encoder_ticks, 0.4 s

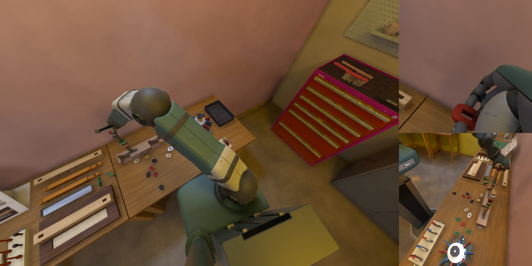R joints -40 49 86 3 34, 574 476 304, -9 36 -93, 97 24 0, 13, tips 17 27 106, 17 66 107, 6 43 69. Torso joints 780. Base. Camera 5 150 978, 50 -18 -84, -33 -94 0
1590,2608,3025,2080,2432,13,17,27,106,17,66,107,6,43,69,780,0,0,2048

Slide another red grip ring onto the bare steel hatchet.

1590,2618,3024,2071,2433,11,17,27,105,18,64,106,6,43,69,780,0,0,2048
